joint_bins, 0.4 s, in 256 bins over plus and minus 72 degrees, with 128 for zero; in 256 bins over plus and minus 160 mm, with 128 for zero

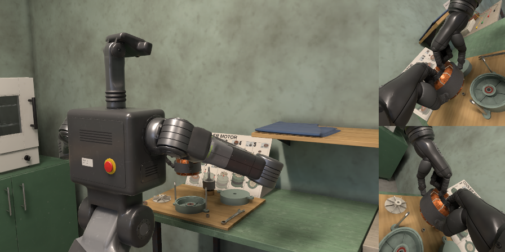R joints 61 35 -70 124 32 -58 41, 436 23 193, 29 24 -93, 63 68 38, 13, tips 16 28 124, 15 67 126, 7 45 62, -10 43 56, -22 41 51. L joints 49 54 -56 128 47 -48 24, 436 93 192, 29 -24 -92, -63 67 -38, 12, tips 16 -30 124, 16 -69 126, 6 -45 63, -10 -42 56, -22 -41 51. Torso joints 322. Base. Camera -832 -853 595, 82 56 -15, 56 -83 -2

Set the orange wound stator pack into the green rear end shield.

116 146 128 147 118 131 132 0 128 128 128 128 128 128 128 128 128 128 128 128 128 128 128 118 116 124 141 100 112 143 0 128 128 128 128 128 128 128 128 128 128 128 128 128 128 128 128 128 128 128
